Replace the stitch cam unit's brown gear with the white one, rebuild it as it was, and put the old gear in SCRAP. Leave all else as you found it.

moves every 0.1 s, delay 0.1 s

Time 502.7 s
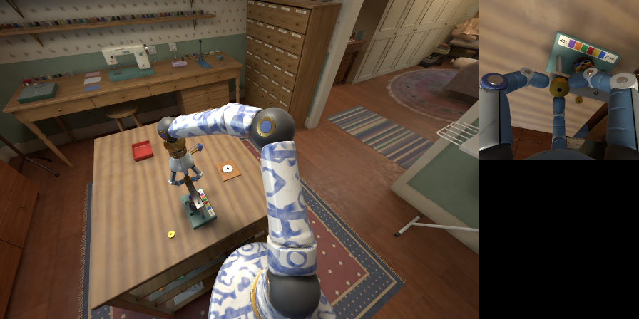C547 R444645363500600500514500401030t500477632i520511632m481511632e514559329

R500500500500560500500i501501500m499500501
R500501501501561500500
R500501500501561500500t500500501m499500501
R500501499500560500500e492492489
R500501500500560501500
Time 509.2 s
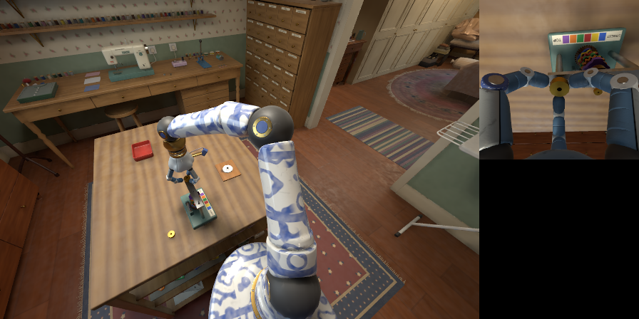C547 R444644363500600500472500404031t500477632i520512632m479511633e512556326

R500501500500560500500
R500501500500560500500
R500501499500560500500
R500501500501561500500
R500501500500561500500
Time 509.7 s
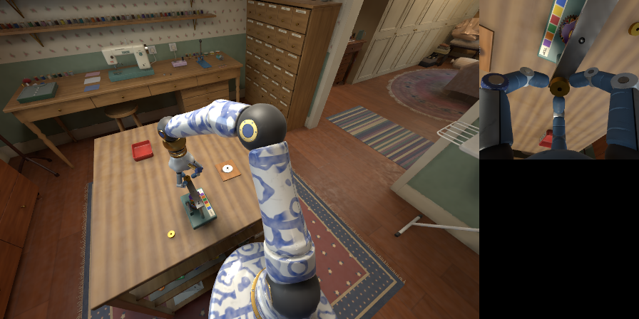C547 R444644363499600500404500471031t500476632i521512632m479511633e508553321

R500501500500561500500
R500501500500560500500e493495491
R500501499501560500500
R501501500500561500500
R500501500500561500500
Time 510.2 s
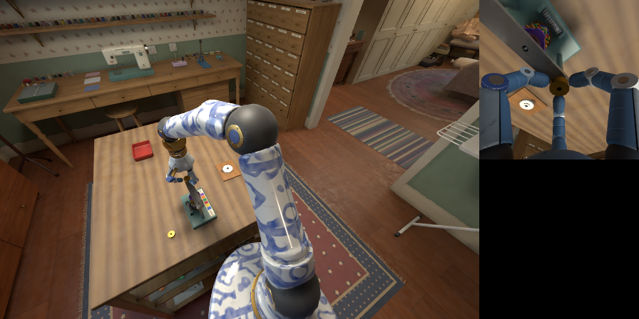C547 R444645363500600501439499579031t500476632i521512632m479511633e501550314

R500501500500561500500
R500501500501560500500
R500501500501560500500
R500501500500561500500
R500501500500560500500
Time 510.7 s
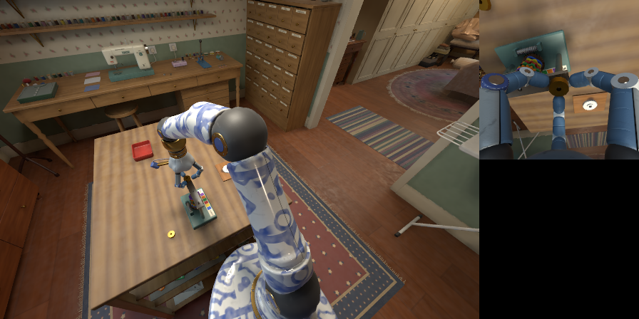C547 R444645363500600501534499594031t500476632i521512632m479511633e497549310

R501501500500560500500
R501501500501560500500
R500501500501560500500e494499493
R500501500500561500500t500503500i498499500m503499500
R500501500500560500500t500505500i496498500m505498500
